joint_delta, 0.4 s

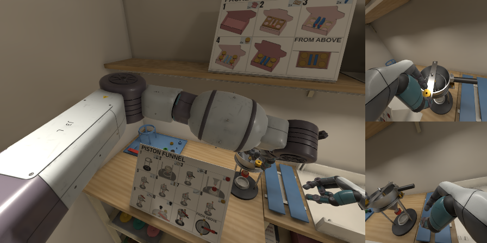R joints 57 100 -80 119 17 1 125, 517 -446 174, 27 71 -65, 93 -36 0, 10, tips 21 37 153, 23 80 154, 8 54 93. L joints 106 4 -98 107 56 -96 136, 566 -246 268, 11 -23 -97, -89 -45 1, 15, tips 21 -33 153, 23 -82 155, 9 -55 93. Torso joints 553. Base. Camera 138 8 695, 85 9 -52, 10 -99 0

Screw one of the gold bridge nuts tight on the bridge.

R502500498499500501500501t500500500i500500500m500500500 L499474502477520448552499t500500500i500500500m500500499 B500500500
